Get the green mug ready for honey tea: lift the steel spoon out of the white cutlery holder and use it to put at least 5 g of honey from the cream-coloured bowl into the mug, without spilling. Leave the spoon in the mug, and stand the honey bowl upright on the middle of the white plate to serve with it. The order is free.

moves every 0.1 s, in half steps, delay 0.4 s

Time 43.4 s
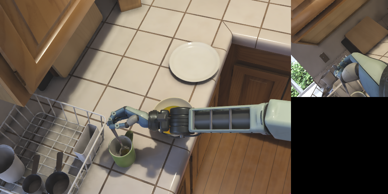C557 R447730376416505446446490583000t517540601i518550603m507547599r490562602l477563592e587688345

hold
hold
hold
hold
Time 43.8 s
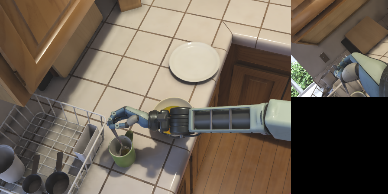C557 R447730376416505446446490583000t517540601i518550603m507547599r490562602l477563592e587688345

hold
hold
hold
hold
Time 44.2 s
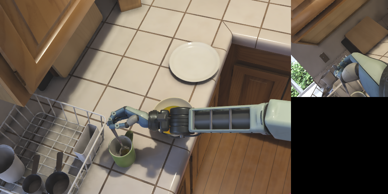C557 R447730376416505446446490583000t517540601i518550603m507547599r490562602l477563592e587688345

hold
hold
hold
hold
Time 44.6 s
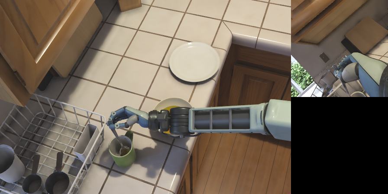C557 R447730376416505446446490583000t517540601i518550603m507547599r490562602l477563592e587688345

hold
hold
hold
hold
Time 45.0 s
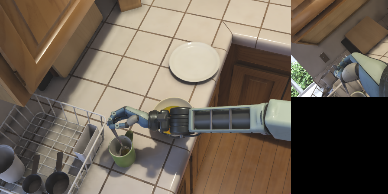C557 R447730376416505446446490583000t517540601i518550603m507547599r490562602l477563592e587688345

hold
hold
hold
hold
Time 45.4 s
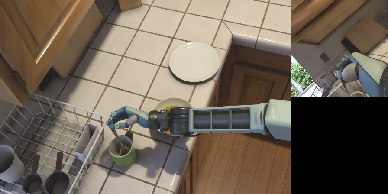C557 R447730376416505446446490583000t517540601i518550603m507547599r490562602l477563592e587688345

hold
hold
hold
hold
